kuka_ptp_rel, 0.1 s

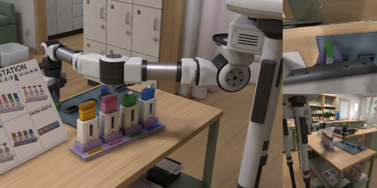R joints -30 89 93 57 -91 -87 -23, 906 19 38, 0 0 -100, -6 -100 0, 22. Torso joints 663. Base. Camera 18 1185 702, 37 -84 -39, -91 -42 5

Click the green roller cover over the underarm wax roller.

PTP_REL {A1 -2.25, A2 1.33, A3 -0.53, A4 4.93, A5 -0.71, A6 -0.86, A7 -5.65}
GRIP(1.0)
